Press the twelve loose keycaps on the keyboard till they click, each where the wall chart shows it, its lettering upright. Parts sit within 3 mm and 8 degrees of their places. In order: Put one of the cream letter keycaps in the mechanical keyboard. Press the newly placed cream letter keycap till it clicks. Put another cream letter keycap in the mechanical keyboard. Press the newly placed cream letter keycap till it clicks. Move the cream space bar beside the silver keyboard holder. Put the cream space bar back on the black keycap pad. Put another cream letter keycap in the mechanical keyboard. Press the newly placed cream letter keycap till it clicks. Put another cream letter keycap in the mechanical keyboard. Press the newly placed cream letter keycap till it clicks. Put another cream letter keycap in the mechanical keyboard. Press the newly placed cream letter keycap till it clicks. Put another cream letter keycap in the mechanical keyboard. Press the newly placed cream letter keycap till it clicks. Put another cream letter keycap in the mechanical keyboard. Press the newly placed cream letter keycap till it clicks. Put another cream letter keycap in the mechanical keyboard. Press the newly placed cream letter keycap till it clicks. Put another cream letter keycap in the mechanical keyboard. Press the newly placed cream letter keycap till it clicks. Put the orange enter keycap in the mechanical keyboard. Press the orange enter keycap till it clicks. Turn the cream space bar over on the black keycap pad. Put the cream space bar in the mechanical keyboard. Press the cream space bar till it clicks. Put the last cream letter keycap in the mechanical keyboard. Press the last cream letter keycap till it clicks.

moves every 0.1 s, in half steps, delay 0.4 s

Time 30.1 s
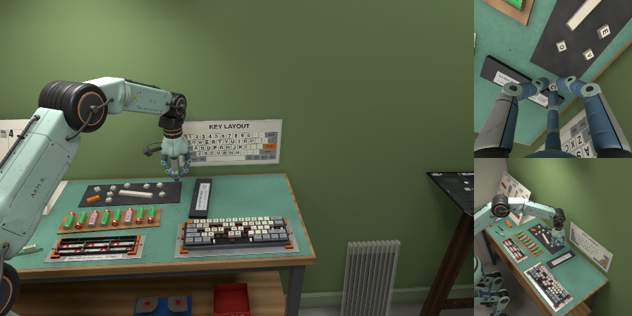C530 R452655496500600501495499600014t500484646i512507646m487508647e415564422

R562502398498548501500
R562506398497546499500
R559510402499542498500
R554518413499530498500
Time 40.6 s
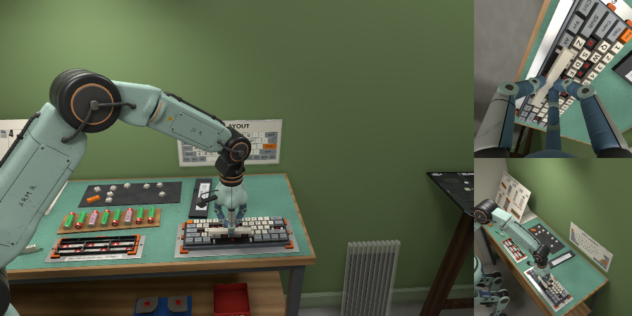C530 R497659439500600500495500600010t500479647i507505646m494505647e433553399

hold
hold
R498500501500498500500
R499500503
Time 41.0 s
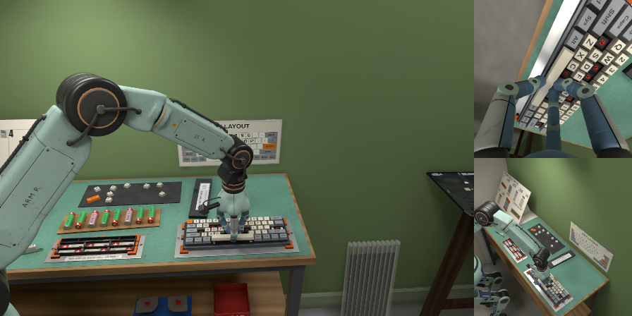C530 R498663438500600500495500600010t500479647i507505646m494505647e435554399

R499500503
hold
hold
Rt500504499i498498499m502497499
Rt500501500i499499500m501499500
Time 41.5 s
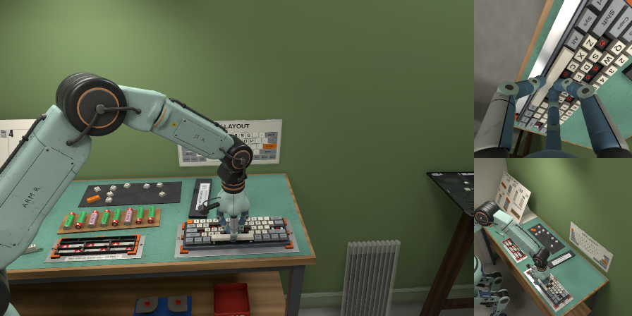C530 R498663438500600500494500600010t500479647i507505646m494505647e435554400

Rt500499500i501501500m499501500
R500500500t500497500i503502500m497502500
Rt500495500i505503500m495503500
Rt500493499i511506500m485507499
Rt500497499i510505500m488506500
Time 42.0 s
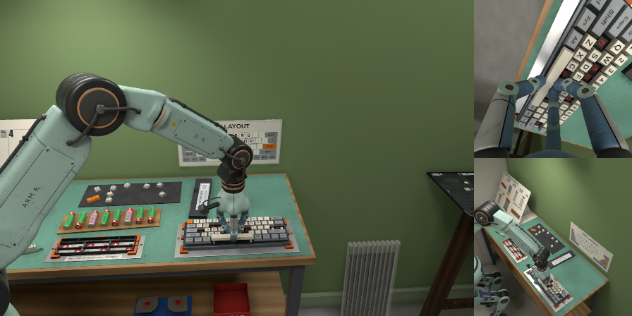C530 R498663438500600500494500600010t500478648i508505647m494505647e435554400

Rt500503499m491504500
Rt500505500m497501500
hold
hold
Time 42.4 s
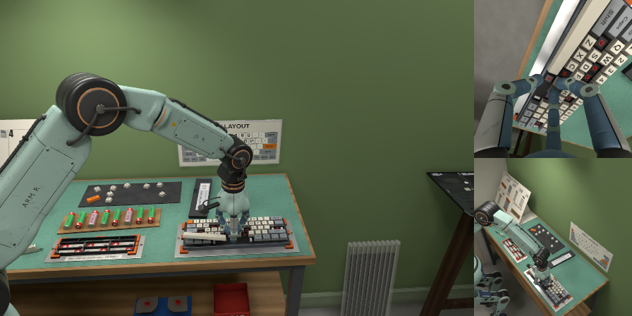C530 R498663438500600500494500600022t500473647i513508647m488508647e435554400

hold
R497482499t500495500i506503500m495503500
R491466497500506500500t500490500i510505500m491505500
R476464490500526500500
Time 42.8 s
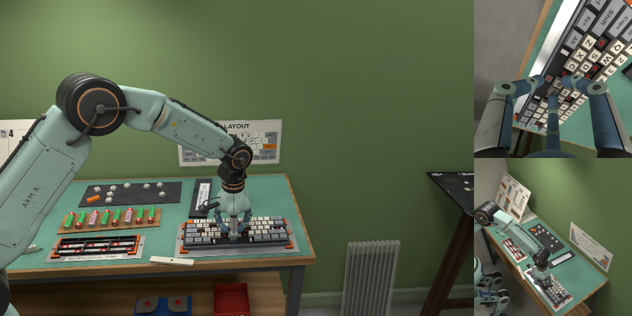C530 R498663438500600500494500600031t500476647i520512647m480512647e435554400

R463470484500546500500i505503500
R458478485498558501500
R464488486498564501500
R469494487500568500500
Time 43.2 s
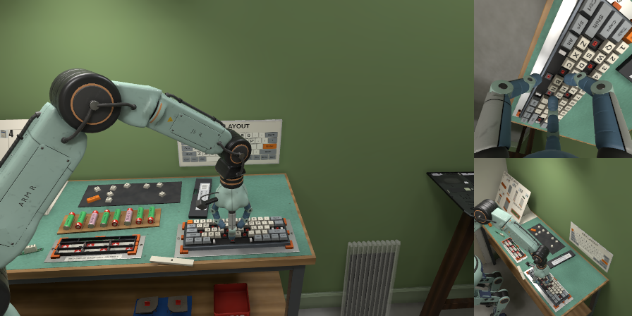C530 R496658437500600500499500600044t500469647i526515647m474515646e433552398

R471496489500568500500
R471496489498568501500
R472498490498566501500
R472498490500568500500
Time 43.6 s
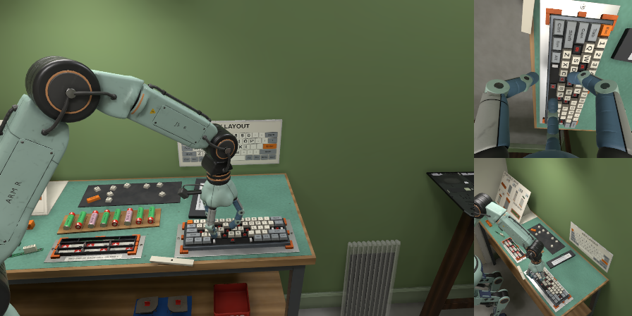C530 R488654434500600500542500591051t500466647i529517647m471517647e426546395

R471498489500568500500
R471498489500568500500
R473500489500566500500
R473500489500568500500
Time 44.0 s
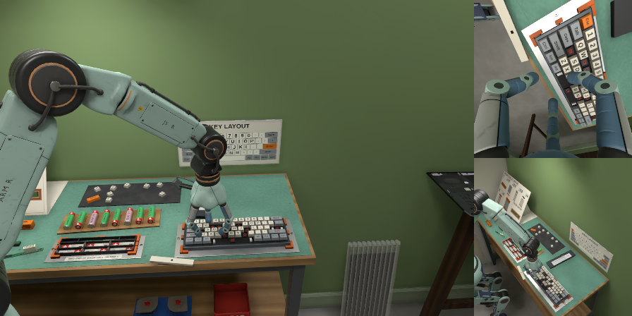C530 R482653432500600500582500558051t500466647i529517647m471517647e421542393

R473500489500566500500
R471502489498566501500
R471502489498568501500
R472502490500568500500
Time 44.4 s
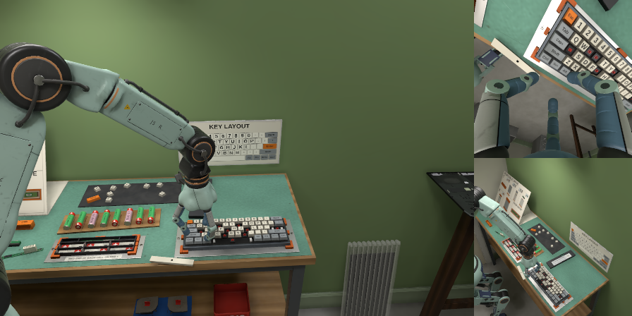C530 R475653429500600500600500509051t500466647i529517647m471517647e417539391

R472502490500568500500
R471504489500568500500
R473506489500566500500
R473506489500568500500
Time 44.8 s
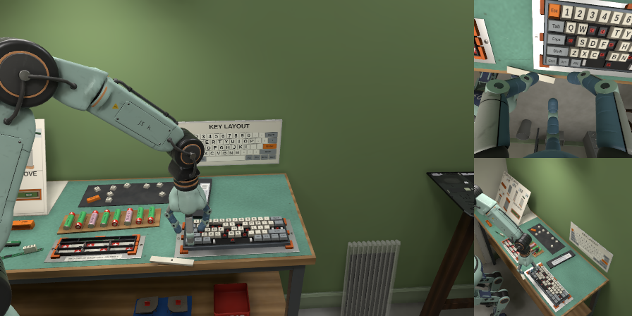C530 R469654427500600500591500459051t500466647i529517647m471517647e413537389

R473508489498568501500
R472512490500566500500
R471518489500566500500
R469528487500564500500
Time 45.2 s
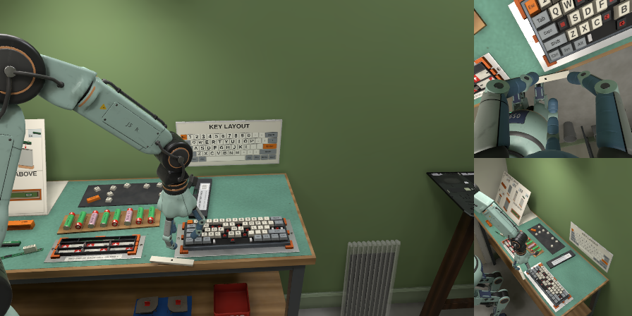C530 R463655424500600500559500419051t500466647i529517647m471517647e409535387

R472538487500554500500
R480544492498536501500
R491542497498518501500
R497526499
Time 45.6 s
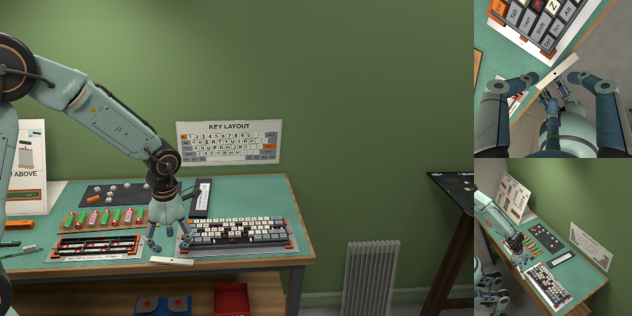C530 R456658422500600500512500401051t500466647i529517647m471517647e406534386

hold
hold
hold
R500500500
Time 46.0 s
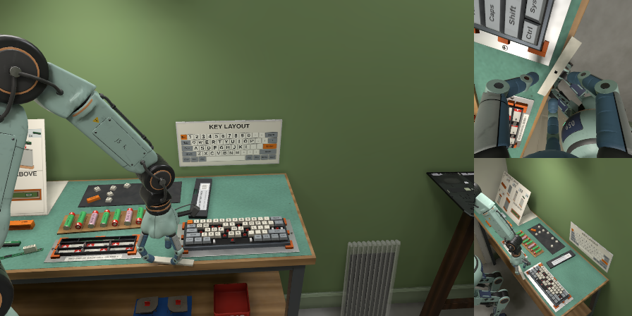C530 R453667420500600500488500401051t500466647i529517647m471517647e409536389

R500504500
R500506500
R500508500
R498510501500498500500
R498512501
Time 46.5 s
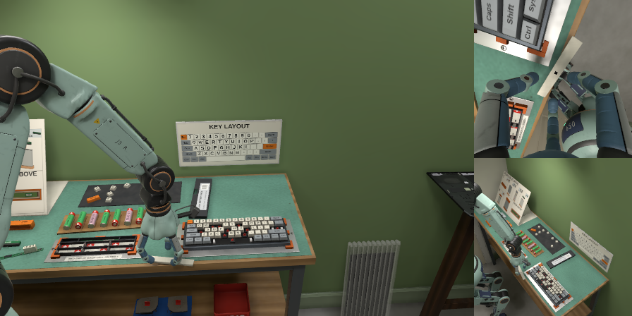C530 R453667420500600500488500401051t500466647i529517647m471517647e409536389

R500510500
R500506500
R499504498
R499504498
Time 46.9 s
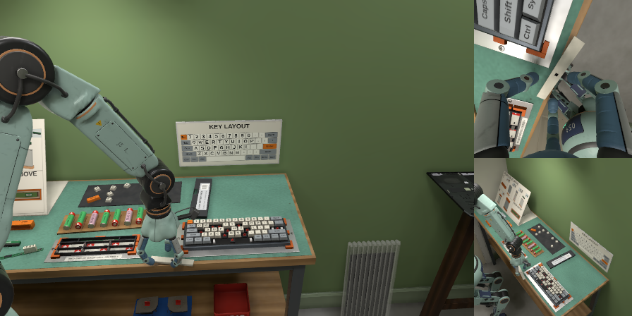C530 R453669420500600500489500401051t500466647i529517647m471517647e410537390

R500504500
hold
R501502502
R500504500
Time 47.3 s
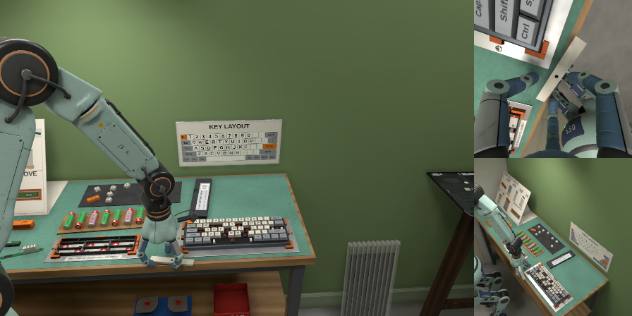C530 R453671420500600500489500401051t500466647i529517647m471517647e411537391

R500504500
R500500500
hold
hold
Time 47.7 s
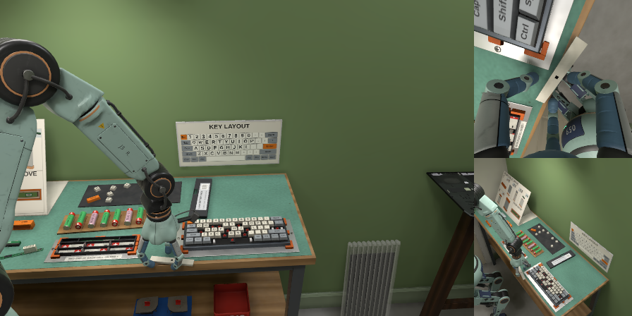C530 R453671420500600500489500401051t500466647i529517647m471517647e412538392

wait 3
Rt500505500i496498500m504498500
hold
Rt500506500i496498500m504498500
Rt500506500i496497500m504497500
Rt500506500i496497500m504497500
Rt500506500i496497500m504497500
Rt500506500i495498500m504498500
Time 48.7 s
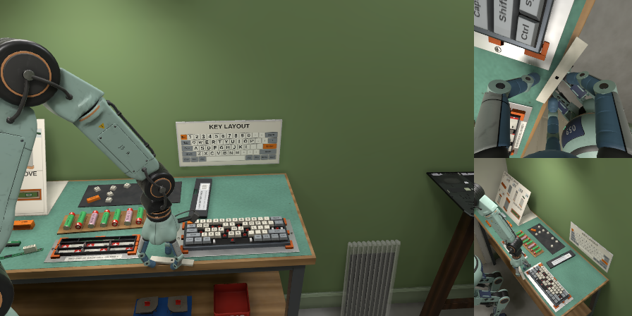C530 R453671420500600500489500401046t500470647i527516647m473515647e412538392

Rt500506500i495498500m504498500
Rt500506499i495498500m504498500
Rt500507499i496497500m504498500
Rt500501499i495497500m505497500
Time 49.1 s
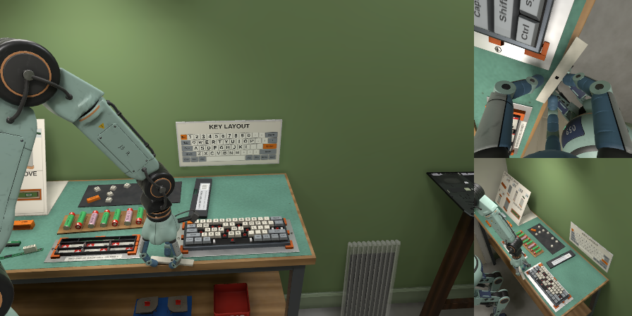C530 R453671420500600500489500401034t500476647i522513647m478512647e412538392

Ri495496499m500499499
Ri494496499
Ri494496499m499500499
R500500500t500504499i496497498m505497499
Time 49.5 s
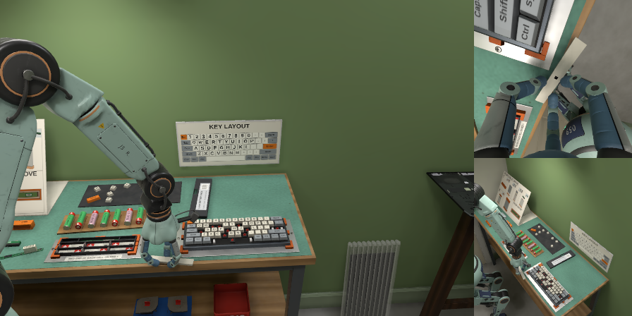C530 R453671420500600500489500401026t500480647i518511647m482511647e412538392

Rt500506498i495496497m508495498
Rm507496498
Ri495495497
Rm502497499
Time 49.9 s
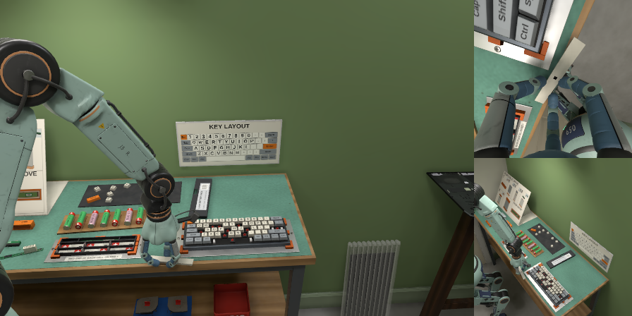C530 R453671420500600500489500401024t500479647i514510648m482511646e412538392

hold
hold
hold
hold
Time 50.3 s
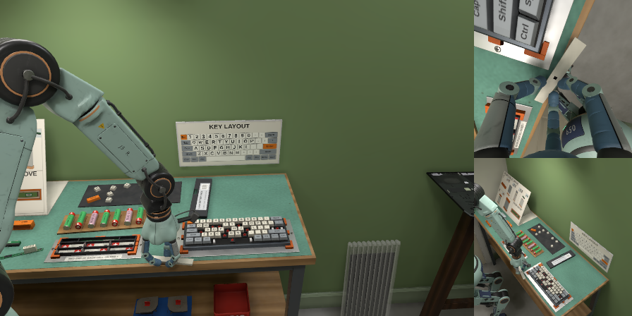C530 R453671420500600500489500401019t500480647i513509647m486509646e412538392

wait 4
Ri497495498m502496499
hold
hold
R500482500
R501462504500498500500
R500442524500490500500
R499432549500478500500
R499444573500460500500
R498462590500444500500
R498478593500436500500
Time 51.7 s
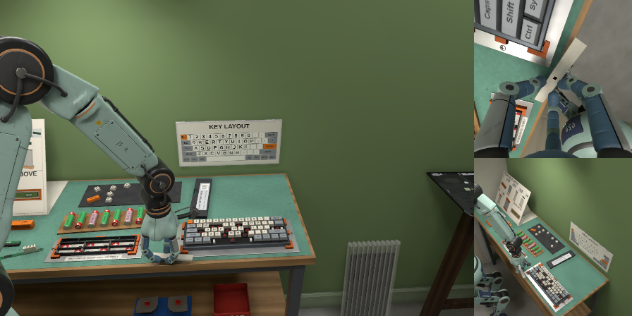C530 R453667421500600500490500400019t500479647i513509647m486509646e409536389

R498488590501434502500
R497496589501432502500
R497500589503434501500
R498500590503434501500
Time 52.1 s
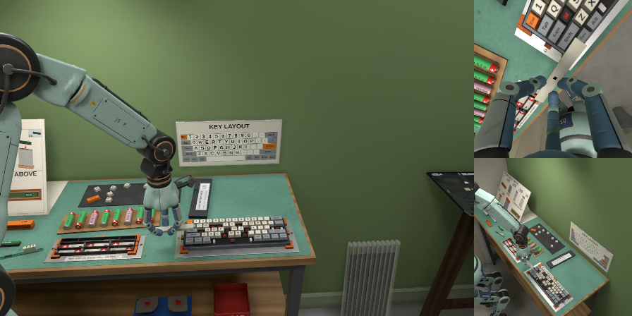C530 R452655436500600500519500402019t500479647i513509647m486509646e406535390

R500500589500432500500
R499504588500434500500
R497508589503434501500
R498514593503434501500i498495498m501496498
